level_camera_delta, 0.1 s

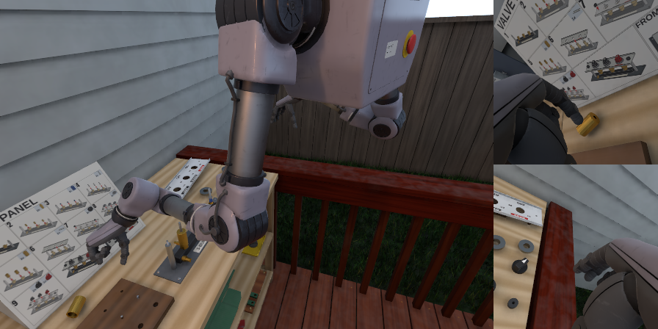R 146 400 1071, 0 100 0, -72 1 69, 96, tips 15 -12 123, 26 105 124, 5 106 125, -16 106 122, -40 102 103. L -401 562 485, -2 96 -29, 100 5 8, 33, tips 15 -13 124, 23 -79 126, 5 -43 74, -11 -40 66, -27 -38 59. Base. Camera 686, -2 49 87, 100 4 0

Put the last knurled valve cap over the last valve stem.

R499500500500500500500t500500500 L499499500500500500501t501501500i500500500m500500499r500500499l500500500 B548523540
